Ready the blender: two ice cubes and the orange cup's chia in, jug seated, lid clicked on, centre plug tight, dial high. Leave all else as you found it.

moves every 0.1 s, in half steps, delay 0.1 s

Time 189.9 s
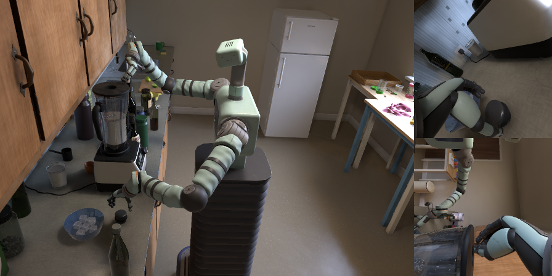C529 R414626591456564437552461424003t513531604i518547605m504547605e456658667 L423738511500600500595500470067t513500604i518421605m504421606e500674458

hold
hold
hold
hold
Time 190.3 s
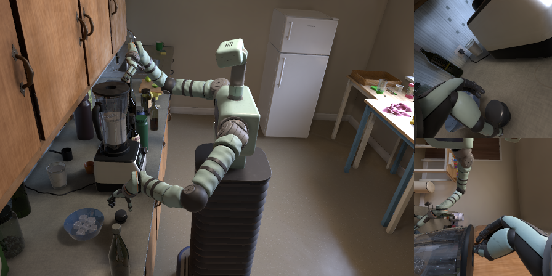C529 R414626591456564437552461424003t513531604i518547605m504547605e456658667 L423738511500600500595500470067t513500604i518421605m504421606e500674458

hold
hold
hold
hold
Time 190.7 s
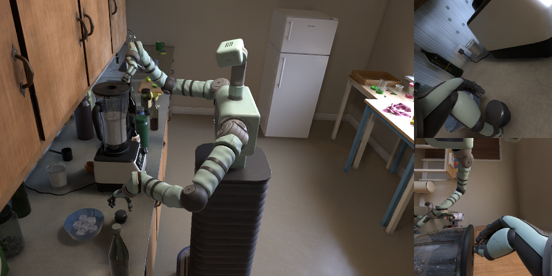C529 R414626591456564437552461424003t513531604i518547605m504547605e456658667 L423738511500600500595500470067t513500604i518421605m504421606e500674458

hold
hold
hold
hold
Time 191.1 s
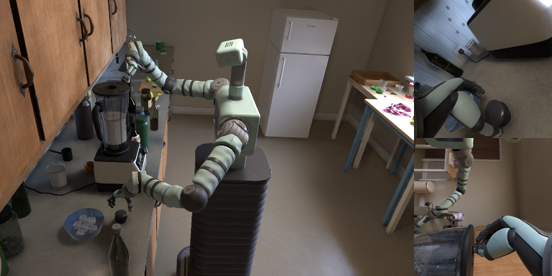C529 R414626591456564437552461424003t513531604i518547605m504547605e456658667 L423738511500600500595500470067t513500604i518421605m504421606e500674458

hold
hold
hold
hold
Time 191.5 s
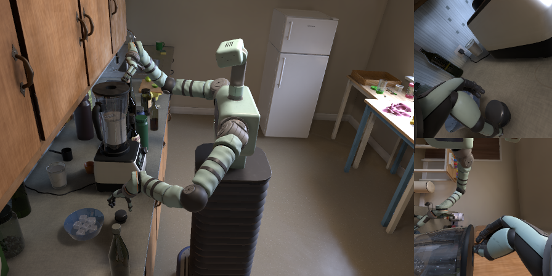C529 R414626591456564437552461424003t513531604i518547605m504547605e456658667 L423738511500600500595500470067t513500604i518421605m504421606e500674458

hold
hold
hold
hold
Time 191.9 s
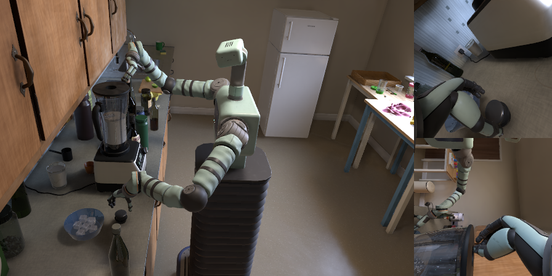C529 R414626591456564437552461424003t513531604i518547605m504547605e456658667 L423738511500600500595500470067t513500604i518421605m504421606e500674458

hold
hold
hold
hold
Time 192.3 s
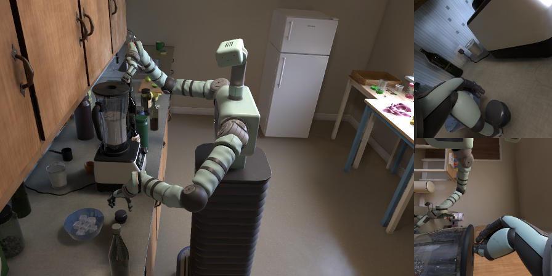C529 R414626591456564437552461424003t513531604i518547605m504547605e456658667 L423738511500600500595500470067t513500604i518421605m504421606e500674458

hold
hold
hold
hold
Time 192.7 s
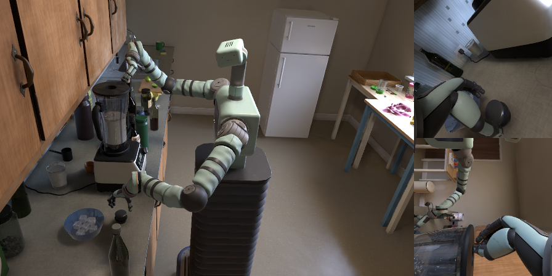C529 R414626591456564437552461424003t513531604i518547605m504547605e456658667 L423738511500600500595500470067t513500604i518421605m504421606e500674458

hold
hold
hold
hold
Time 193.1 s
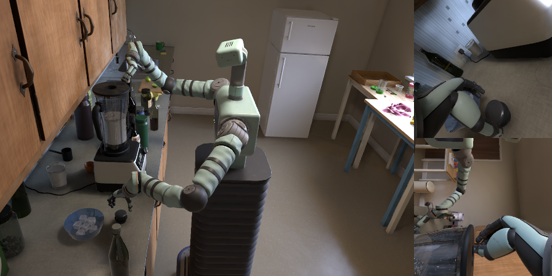C529 R414626591456564437552461424003t513531604i518547605m504547605e456658667 L423738511500600500595500470067t513500604i518421605m504421606e500674458

hold
hold
hold
hold
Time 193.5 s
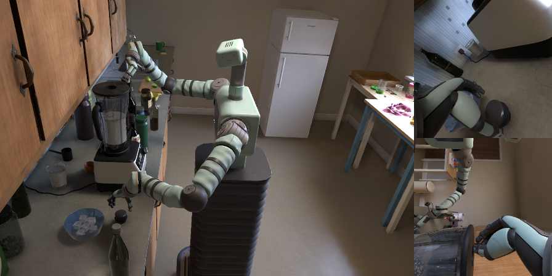C529 R414626591456564437552461424003t513531604i518547605m504547605e456658667 L423738511500600500595500470067t513500604i518421605m504421606e500674458

hold
L501512498
L499528497
L501532498
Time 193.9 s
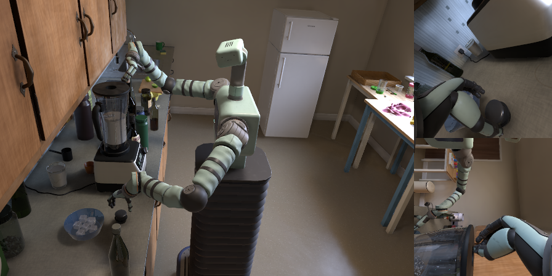C529 R414626591456564437552461424003t513531604i518547605m504547605e456658667 L423741511500600500595500470067t513500604i518421605m504421606e500676458

L501530498
L501526498
L502520501
L503510503
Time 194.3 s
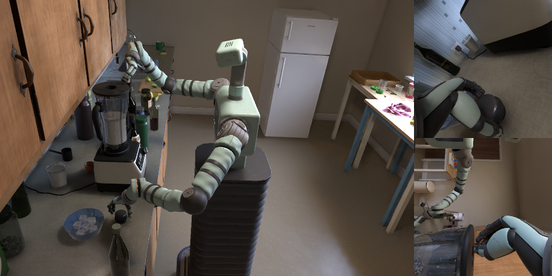C529 R414626591456564437552461424003t513531604i518547605m504547605e456658667 L422748510500600500595500470067t513500604i518421605m504421606e500680460

hold
hold
L502496501
hold
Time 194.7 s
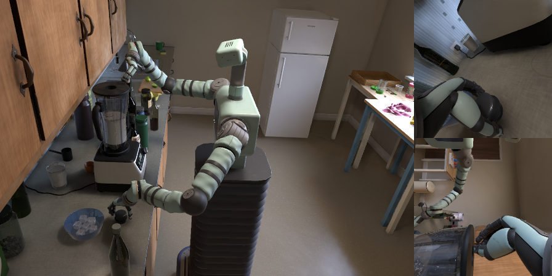C529 R414626591456564437552461424003t513531604i518547605m504547605e456658667 L422749510500600500595500470067t513500604i518421605m504421606e500680460

hold
hold
hold
hold
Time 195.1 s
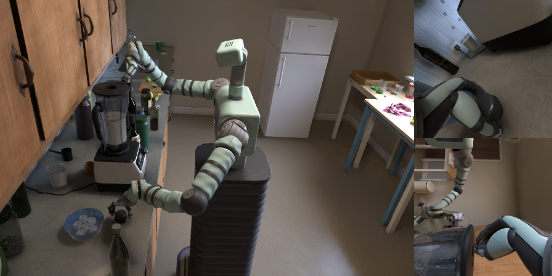C529 R414626591456564437552461424003t513531604i518547605m504547605e456658667 L422749510500600500595500470067t513500604i518421605m504421606e500680460

hold
hold
hold
hold
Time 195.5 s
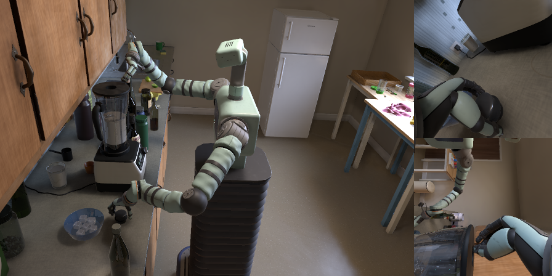C529 R414626591456564437552461424003t513531604i518547605m504547605e456658667 L422749510500600500595500470067t513500604i518421605m504421606e500680460

hold
hold
hold
hold
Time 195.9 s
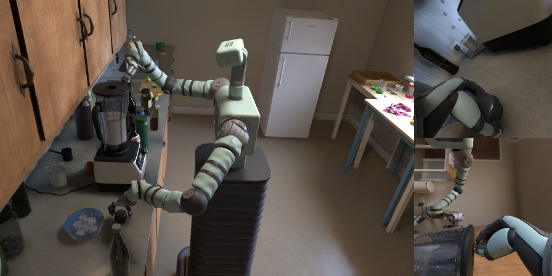C529 R414626591456564437552461424003t513531604i518547605m504547605e456658667 L422749510500600500595500470067t513500604i518421605m504421606e500680460

hold
hold
hold
hold
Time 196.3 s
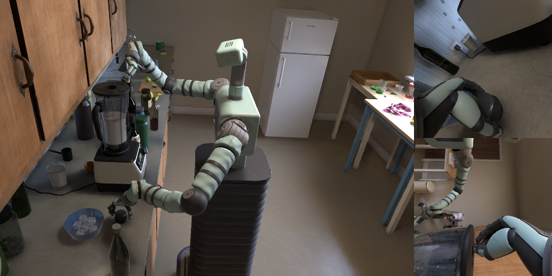C529 R414626591456564437552461424003t513531604i518547605m504547605e456658667 L422749510500600500595500470067t513500604i518421605m504421606e500680460

hold
hold
hold
hold
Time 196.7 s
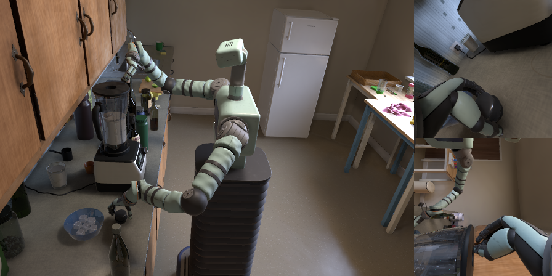C529 R414626591456564437552461424003t513531604i518547605m504547605e456658667 L422749510500600500595500470067t513500604i518421605m504421606e500680460

hold
hold
hold
hold
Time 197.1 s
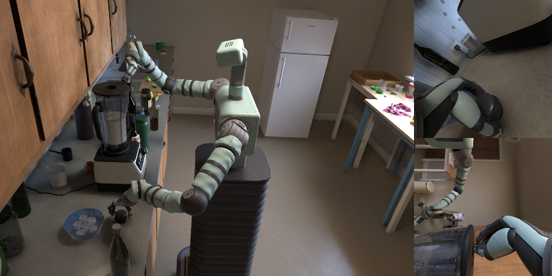C529 R414626591456564437552461424003t513531604i518547605m504547605e456658667 L422749510500600500595500470067t513500604i518421605m504421606e500680460

hold
hold
hold
hold
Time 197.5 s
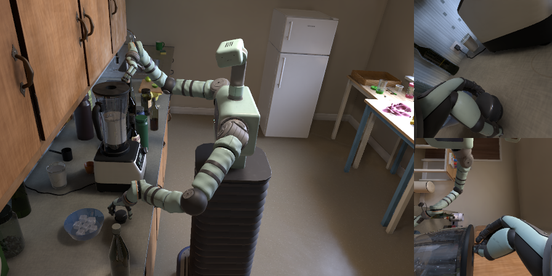C529 R414626591456564437552461424003t513531604i518547605m504547605e456658667 L422749510500600500595500470067t513500604i518421605m504421606e500680460

Lt500497500i500502500m500502500
Lt500491500i500508500m500508500
Lt500488500i500512500m500512500
Lt500488500i500511500m500512500
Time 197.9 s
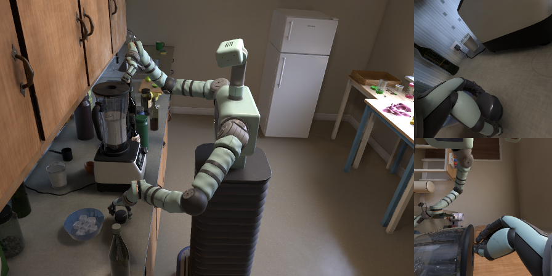C529 R414626591456564437552461424003t513531604i518547605m504547605e456658667 L422749510500600500595500470057t513495604i518426605m504426606e500680460

Lt500497500i499502500m500501500
Lt501484498i499510499m500505499
Lt500498500i500505500
Lt500498500i500503500m500502500
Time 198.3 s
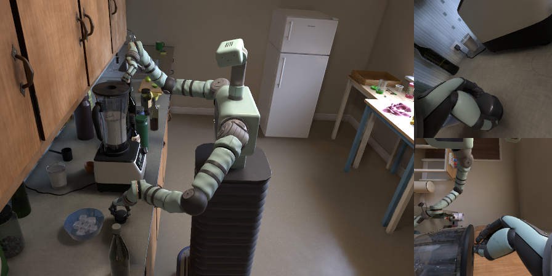C529 R414626591456564437552461424003t513531604i518547605m504547605e456658667 L422749510500600500595500470037t513484604i517435605m504434605e500680460

Lt501484497i500512498m500505499
Lt503469490i499520495m500509498
L502492501t503469489i499520494m500510497
L502472501500498500500t502474492i499519495m500511498
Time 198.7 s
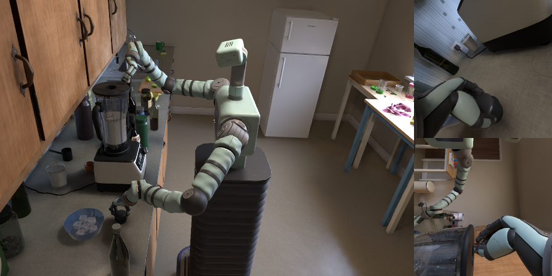C529 R414626591456564437552461424003t513531604i518547605m504547605e456658667 L422749510500600500595500470033t513482604i518437605m504435605e500680460

L499446502500496500500t501481495i500515497m500509498
L498424512500488500500t501486497i500512498m500507499
L500408521500478500500t500490498i500509499m500505499
L498398527500470500500t500492499i499507499m500504499
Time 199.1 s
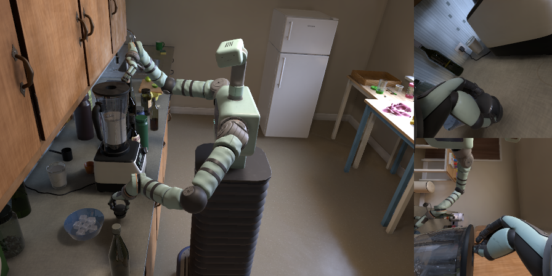C529 R414626591456564437552461424003t513531604i518547605m504547605e456658667 L422736512500600500597500477034t513483604i518437605m503436605e499674458

L497394530500466500500t500494499i499505499m500503499
L496392532500466500500t500496500i499504500m500502500
L496392532500466500500i500503500
L497394530500466500500t500494499i500504499
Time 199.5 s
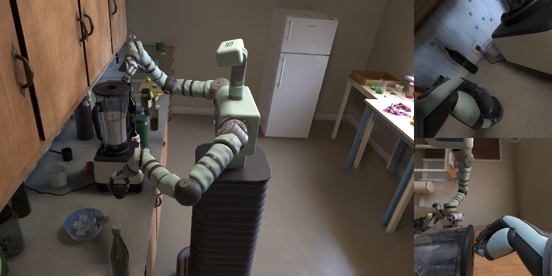C529 R414626591456564437552461424003t513531604i518547605m504547605e456658667 L421713518500600501600500502036t513485605i517437606m503436605e491666461

L497392530500466500500
L495392528500466500500t500495499
L496392526498466499500t500493499
L496392526498468499500t501488498i500507499m501504499
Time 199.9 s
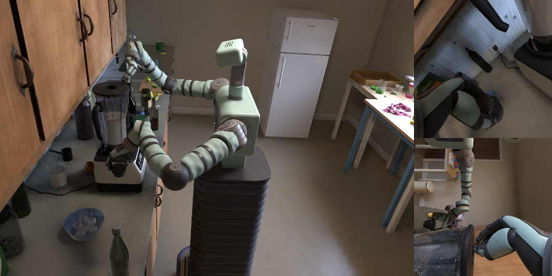C529 R414626591456564437552461424003t513531604i518547605m504547605e456658667 L419690524499600501596500528036t513485604i518437605m503436606e479652467

L497392524500470500500t501486498i500508499
L497392524500470500500t501487498m501505499
L495392523500472500500t500489498
L495390523500476500500t500491498i499507499m500504499
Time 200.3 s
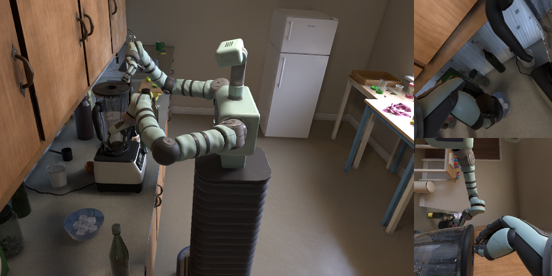C529 R414626592456564437552461424003t513531604i518547605m504547605e456658667 L418669529499600500588501547035t513483604i518437605m504436606e474637474

L494392525500480500500t500493499i499506499
L493394529500482500500t500493499i499505499m500503499
L492394533500486500500
L489396541500488500500t501491498i500506499e507418569
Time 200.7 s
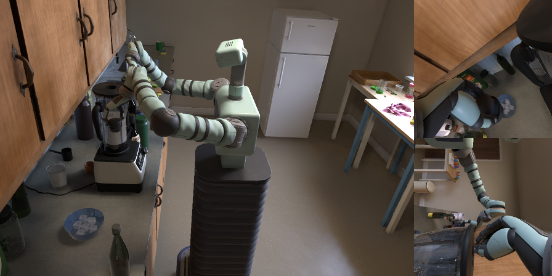C529 R414626592456564437552461424003t513531604i518547605m504547605e456658667 L416643535500600500578500562035t513484604i518437605m504436605e473613489

L487402546500492500500t501490498i500507499m500504499e509424578
L486408556501494503500t501489498e500446586
L483418568t501487498i499509499m500505499
L477434581499498502500
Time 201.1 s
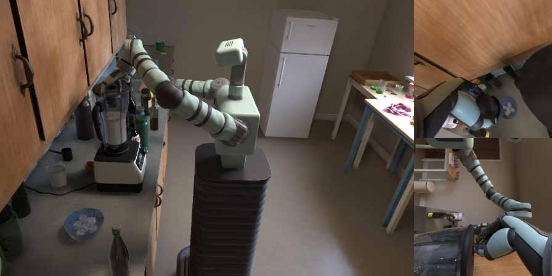C529 R414626592456564437552461424003t513531604i518547605m504547605e456658667 L412622547500600500574499567035t513484604i518437605m503436605e474599509

L474454590
L472478596t501489498i500508499
L472500594t500491499i500507499m501504499
L480510577t500493499i500506499m501503499
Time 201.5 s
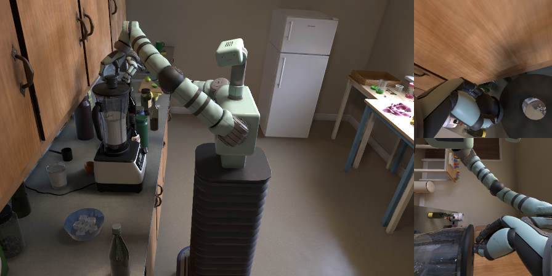C529 R414626592456564437552461424003t513531604i518547605m504547605e456658667 L406614567501600500573499568035t513484604i518437605m503436605e473600538

L488512551t500494499i499505499
L496508520i499504499m500502499
L502502501
Lt501489498i500506499m500503499
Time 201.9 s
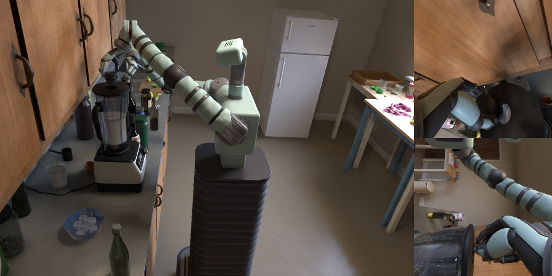C529 R414626592456564437552461424003t513531604i518547605m504547605e456658667 L403616578500600500574500568036t513484604i517437605m504436605e474605552

Lt501485497i500509498m500505499
Lt501484497i500511498m500506499
hold
Lt501486497i499510498
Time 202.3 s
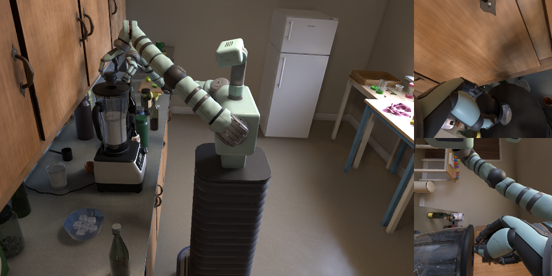C529 R414626592456564437552461424003t513531604i518547605m504547605e456658667 L403616577500600500574500568034t513483604i518437605m503436605e474605552

L505498497t501487498i499509499m500505499
Lt500488498i499508499
Lt500489498i500507499m501504499
Lt500490498
